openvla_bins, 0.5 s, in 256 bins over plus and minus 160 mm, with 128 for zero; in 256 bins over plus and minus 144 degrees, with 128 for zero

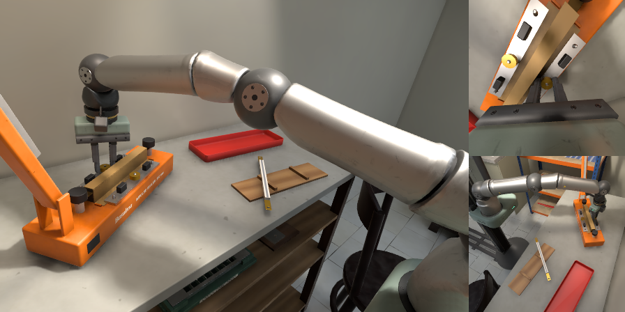R -313 24 713, -15 88 45, -89 8 -45, 23. Base. Camera 465, 13 -88 -45

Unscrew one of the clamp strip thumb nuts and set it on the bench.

128 128 128 121 169 149 65 128 128 128
